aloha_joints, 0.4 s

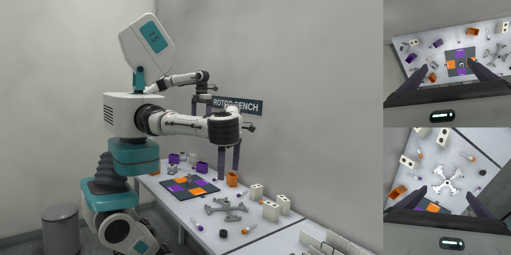R joints 104 79 -97 127 -84 94 -66, 340 -330 869, 0 0 -100, -91 -42 0, 128. L joints 116 17 -92 86 -66 98 -110, 438 40 1009, 0 0 -100, 0 -100 0, 128. Torso joints 263. Base. Camera -306 -1068 1232, 52 84 -18, 85 -52 3
[2.024, 0.298, -1.598, 1.504, -1.144, 1.702, -1.913, 1.00, 1.824, 1.377, -1.697, 2.225, -1.458, 1.638, -1.152, 1.00, 0.263, 0.000, 0.000, 0.000]

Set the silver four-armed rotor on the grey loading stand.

[2.024, 0.298, -1.598, 1.504, -1.144, 1.703, -1.913, 1.00, 1.792, 1.380, -1.712, 2.230, -1.492, 1.605, -1.153, 0.69, 0.263, 0.000, 0.000, 0.000]
